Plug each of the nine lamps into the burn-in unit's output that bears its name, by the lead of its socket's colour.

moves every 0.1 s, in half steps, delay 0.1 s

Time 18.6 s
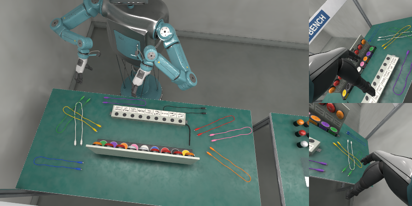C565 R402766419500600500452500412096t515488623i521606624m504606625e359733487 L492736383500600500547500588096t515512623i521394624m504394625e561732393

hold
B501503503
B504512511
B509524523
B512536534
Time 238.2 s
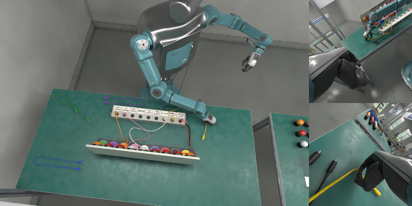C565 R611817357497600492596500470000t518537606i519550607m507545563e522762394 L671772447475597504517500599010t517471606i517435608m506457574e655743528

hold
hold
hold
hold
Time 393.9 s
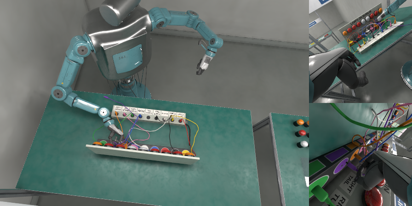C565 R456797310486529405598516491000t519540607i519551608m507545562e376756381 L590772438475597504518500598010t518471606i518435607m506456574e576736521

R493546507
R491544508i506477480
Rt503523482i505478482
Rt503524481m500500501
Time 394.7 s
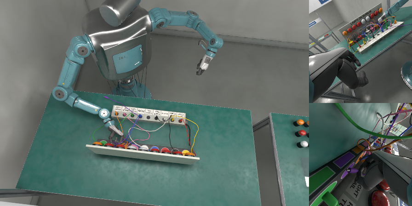C565 R455803311486531406598517491000t519540607i519552609m507545563e376757383 L590772438475597504518500598010t518471606i518435607m506456574e576736521

hold
hold
R500502500
R500498500
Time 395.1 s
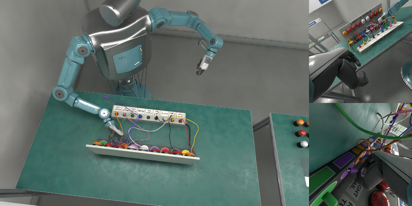C565 R455803311486531406598517491000t519540607i519552608m507545563e376757383 L590772438475597504518500598010t518471606i518435607m506456574e576736521

R500492502
R500488500
R500486500
R500486500
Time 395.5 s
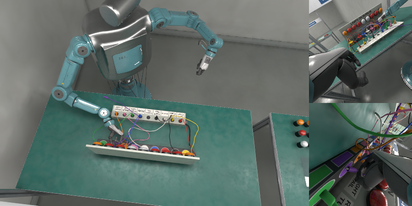C565 R455801311486532406598517491000t519540607i519551608m507545563e375756382 L590772438475597504518500598010t518471606i518435607m506456574e576736521

R500486500t503524481i505478481
R500488498t503522483i505480483
R502492498t502519486i504482486
R502496500t501516489i503484489
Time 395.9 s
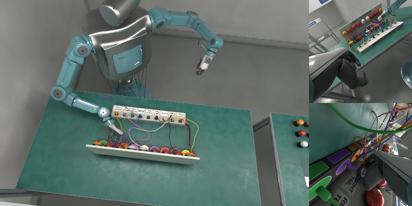C565 R455798311486531406598517491000t519540607i519551608m507545563e375755381 L590772438475597504518500598010t518471606i518435607m506456574e576736521

Rt501513492i503488492
Rt500510493i502490493
R500500500t500507495i502493495m500499501
Rt499505497i501495497m499499503
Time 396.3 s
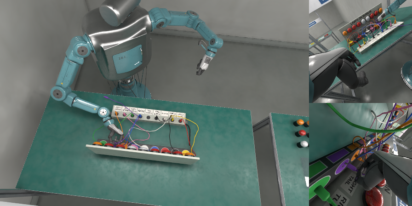C565 R455798311486531406598517491000t519539608i520552609m507545563e375755381 L590772438475597504518500598010t518471606i518435607m506456574e576736521

Rm499499504
Rm500499504
Rm500500503
Rt499507496i501494496m500500502
